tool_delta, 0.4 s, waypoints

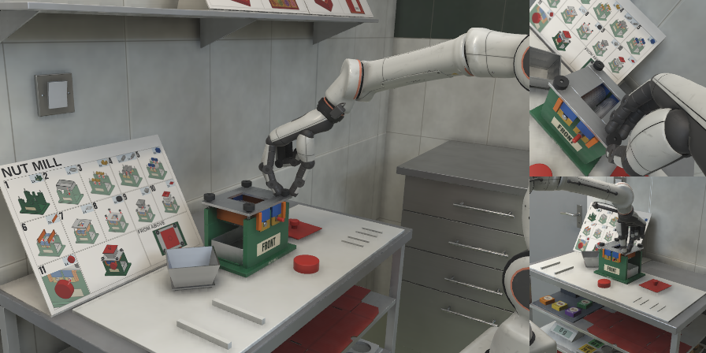R 58 360 1189, -4 100 0, -95 -4 32, 14, tips 18 51 176, 35 85 177, 9 89 178, -14 57 89, -30 56 80. Base. Camera 530, 0 27 96, 100 -2 0

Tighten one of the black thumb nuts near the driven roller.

R500501499499498520486t510534485i496485495m499481492r500501493l500502495 B500500500
